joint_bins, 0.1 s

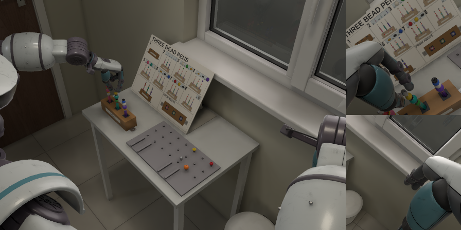R joints 63 103 -20 109 95 -64 16, 594 -582 1175, -1 0 -100, 100 0 -1, 119, tips 21 -14 152, 30 130 154, 6 130 155. L joints 99 67 -79 109 58 -52 36, 753 324 894, 4 -1 -100, -97 24 -4, 0, tips 8 -48 153, 37 -67 155, 9 -56 87. Torso joints 418. Base. Camera -16 -640 1823, 57 47 -67, 64 -77 0

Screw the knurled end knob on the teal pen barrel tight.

128 128 128 128 128 128 128 255 128 128 128 128 128 128 128 128 128 128 128 128 128 128 128 128 11 132 129 128 124 127 128 128 128 128 128 128 128 128
